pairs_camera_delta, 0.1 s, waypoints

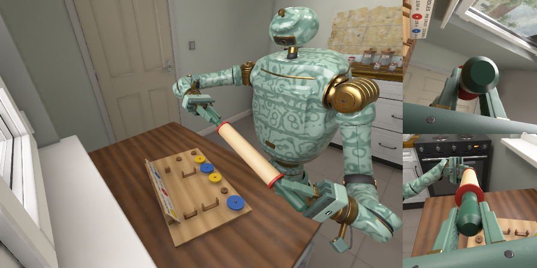R 40 -56 655, 53 62 -58, -79 13 -59, 28. L 205 136 480, -93 -31 19, 9 -71 -70, 25. Base. Camera 520, -5 -88 -48

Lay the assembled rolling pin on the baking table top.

R: position x=+0 y=-1 z=+0 rotation rx=+14.6 ry=+17.2 rz=-16.3 grip=-28 | L: position x=+0 y=-1 z=+0 rotation rx=+0.5 ry=-0.1 rz=+0.6 grip=-24 | base forward=+0 left=+1 turn_left=+0.0
